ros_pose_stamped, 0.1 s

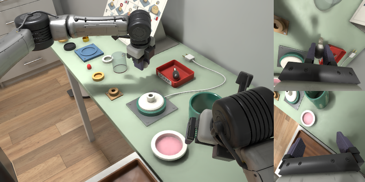R 470 -93 205, 23 43 -88, 70 -70 -16, 94. L 599 374 86, 9 19 -98, 96 25 14, 25. Base. Camera 184 -305 635, 37 66 -65, 83 -55 -9
right_pose: {position: {x: 0.4702, y: -0.0930, z: 0.2049}, orientation: {x: -0.902, y: -0.352, z: -0.188, w: 0.162}}
right_gripper: {position: 0.0940}
left_pose: {position: {x: 0.5993, y: 0.3745, z: 0.0856}, orientation: {x: -0.604, y: -0.790, z: -0.104, w: 0.022}}
left_gripper: {position: 0.0246}
base: {forward: 0.0000, left: 0.0000, turn_left: 0.000}

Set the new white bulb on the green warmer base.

right_pose: {position: {x: 0.4701, y: -0.0934, z: 0.2049}, orientation: {x: -0.902, y: -0.352, z: -0.188, w: 0.162}}
left_pose: {position: {x: 0.5923, y: 0.3570, z: 0.1085}, orientation: {x: -0.564, y: -0.817, z: -0.032, w: -0.118}}
left_gripper: {position: 0.0179}
base: {forward: -0.0001, left: 0.0000, turn_left: 0.000}
